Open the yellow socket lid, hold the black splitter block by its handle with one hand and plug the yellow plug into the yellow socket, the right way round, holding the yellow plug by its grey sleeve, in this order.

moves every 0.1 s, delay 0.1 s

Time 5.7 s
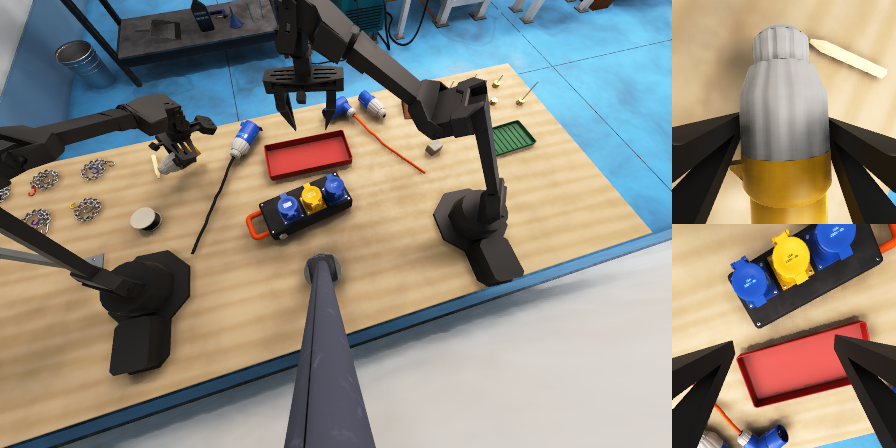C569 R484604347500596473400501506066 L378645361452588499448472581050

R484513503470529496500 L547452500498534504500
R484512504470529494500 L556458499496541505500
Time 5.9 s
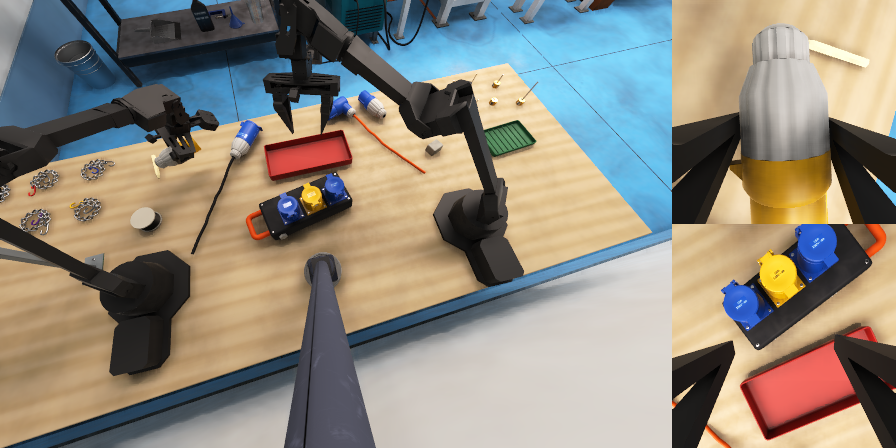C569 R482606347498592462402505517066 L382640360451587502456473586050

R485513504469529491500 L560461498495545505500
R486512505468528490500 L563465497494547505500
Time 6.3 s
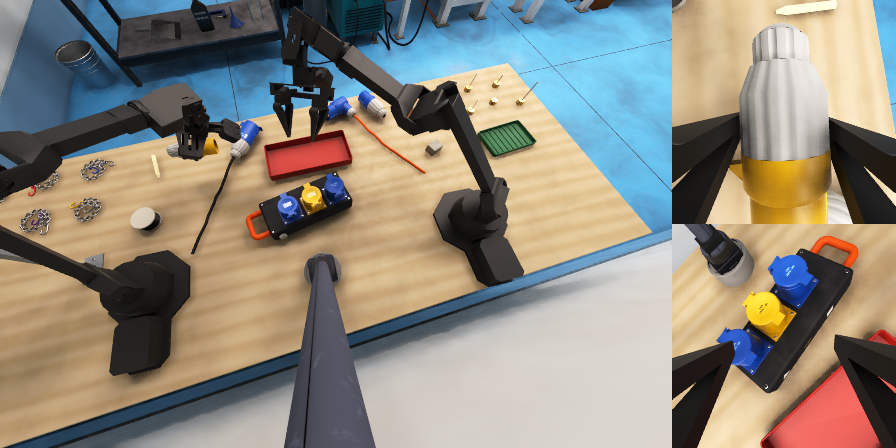C569 R477612348488573433415527545066 L402633359450585517508485598050

R487503509468527488500 L564474496492547506500
R487502511467526487500 L566475495491547505500
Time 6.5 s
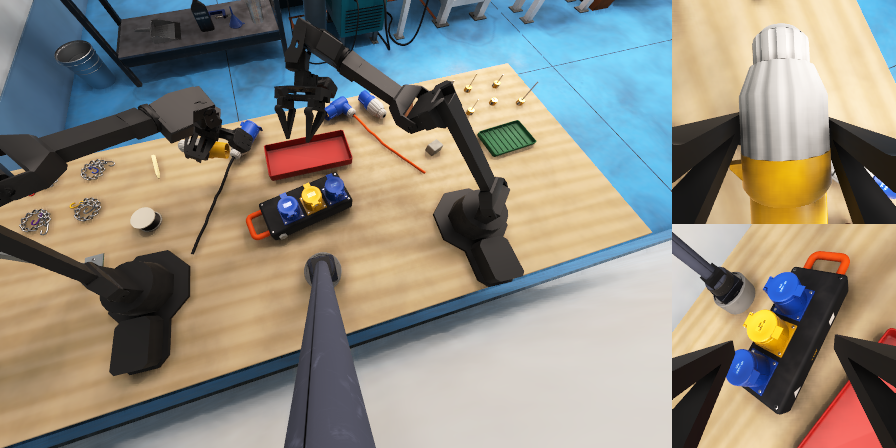C569 R476613349484565425422538550066 L409631358451584523528490596050

R486500514467526487500 L567476494491547504500
R486499516466525487500 L567476494491547504500
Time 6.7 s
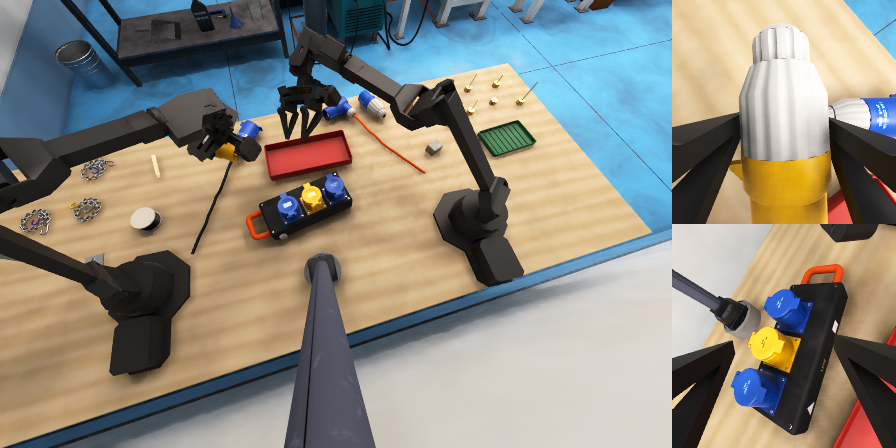C569 R473614351475549417436556552066 L421627357457584532558499582050

R486498519466524487500 L567476493491547505500
R487498521465523486500 L566476495491546505500
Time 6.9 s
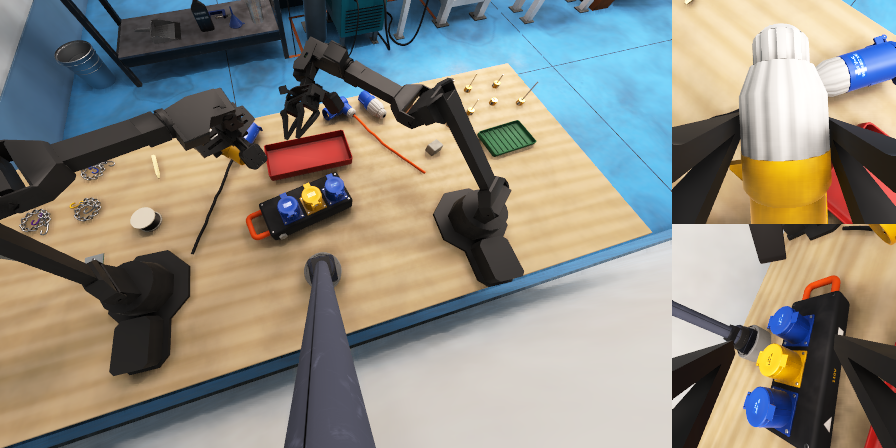C569 R471615353467536413448570549066 L431625355463585537577506564050

R488498523465522486500 L563477495491545504500
R488498526465521487500 L555479496492539503500
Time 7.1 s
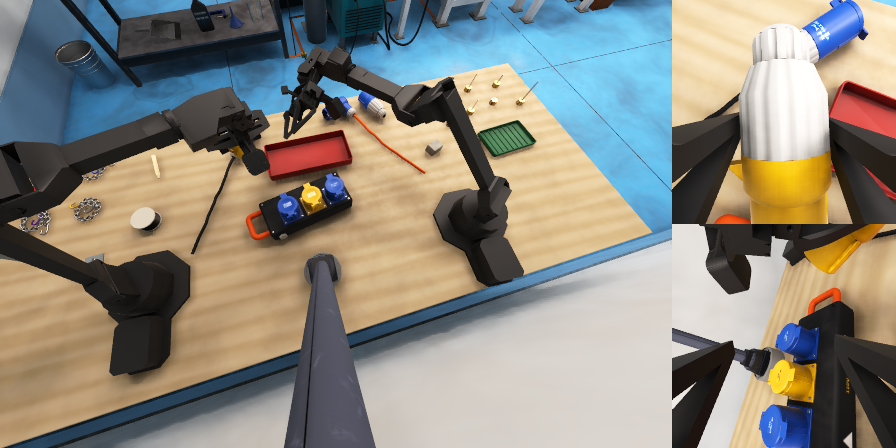C569 R469615355460526412457580543066 L438622355468586540588511547050

R489498527465520488500 L545481497494532502500
R491498526469517490500 L531485498497520501500
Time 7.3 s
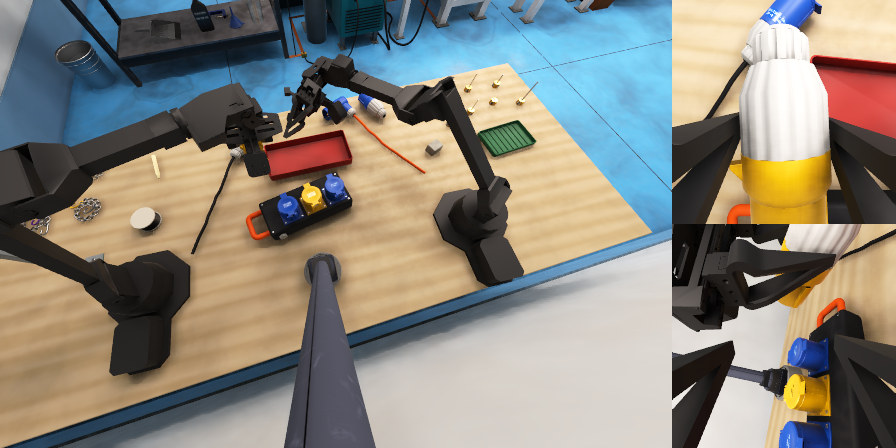C569 R467616360450510414471592527066 L449620354476588541597517519050

R493497523474514492500 L518488499499511500500
R495496516482509495500
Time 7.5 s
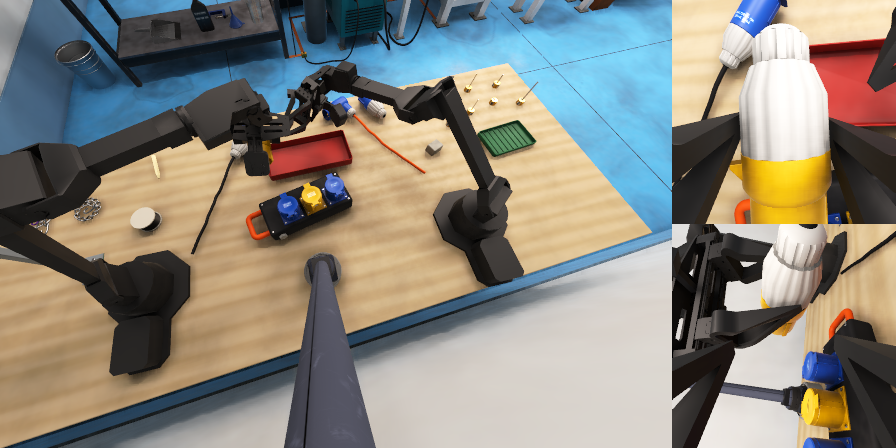C569 R466616364442499418478597514066 L454618353480589542598518508050

hold
hold
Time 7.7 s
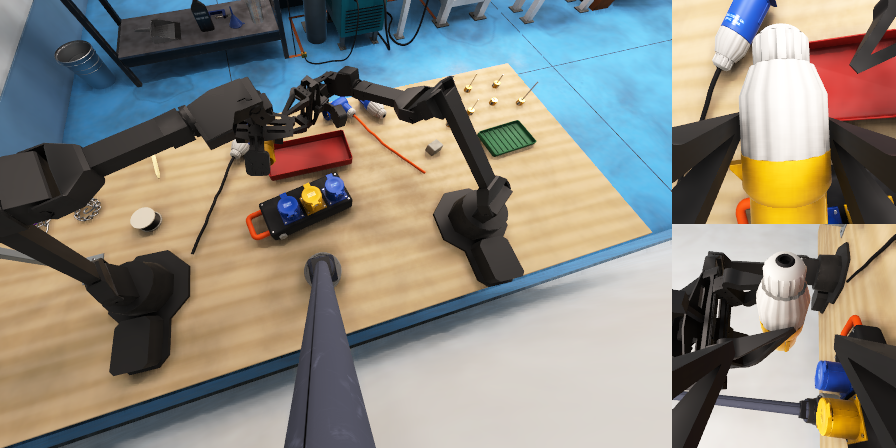C569 R465617366439494421482598507066 L454618353480589542598519506050

hold
R493490497499497501500
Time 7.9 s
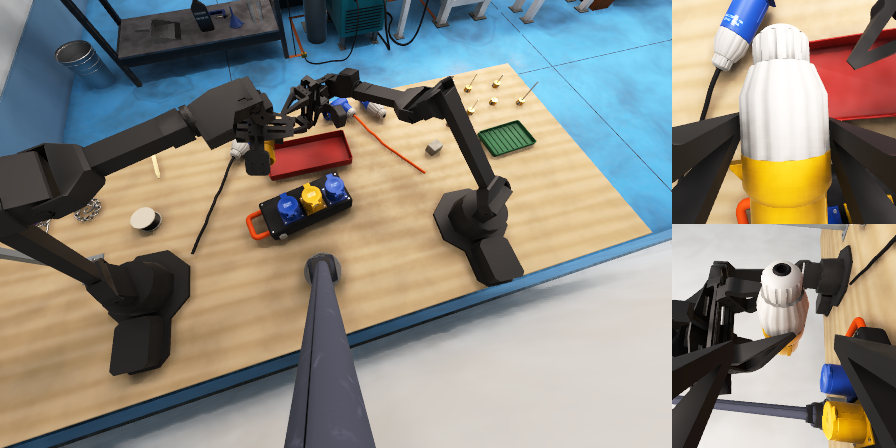C569 R465617366438492422482598504066 L454618353481589542598519506050

R487486492499494502500
R479482486500490502500
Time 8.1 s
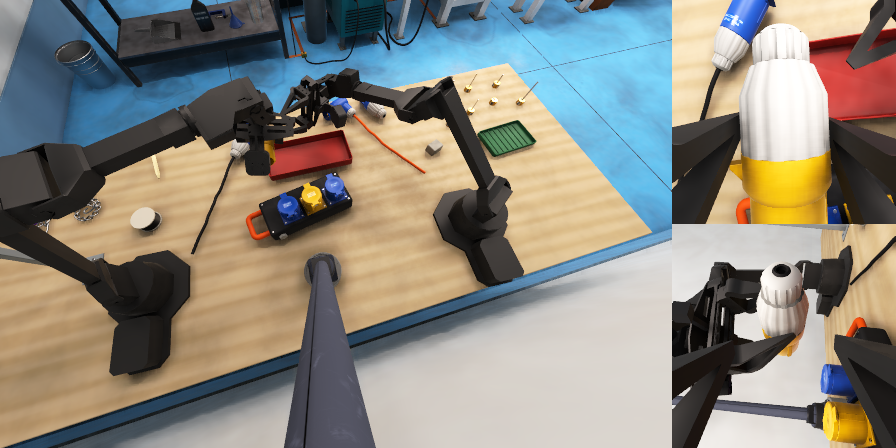C569 R464617366438492422483599503066 L454618353481589542598519506050

R474482481500489501500
R474484478500492501500
